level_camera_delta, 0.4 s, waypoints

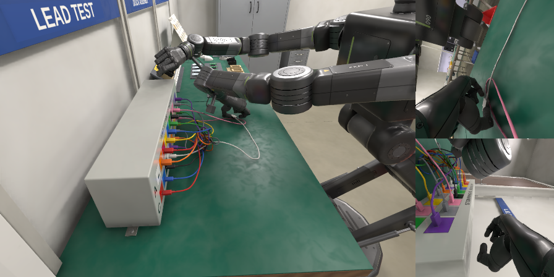R -190 247 766, -81 47 -34, 17 -38 -91, 6, tips 17 32 106, 18 62 108, 6 43 74, -10 40 66, -21 39 59. L 102 428 779, 4 89 45, -100 0 8, 15, tips 17 -26 106, 17 -68 108, 6 -44 70, -10 -40 62, -22 -39 56. Base. Camera 431, -1 56 83, 100 2 0

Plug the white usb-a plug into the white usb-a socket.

R500500500500500500499t500499500i500500500m500500500r500500500l500500500 L501498500500500500499t500500500i500500500m500500503r500500504l501500502 B500500500
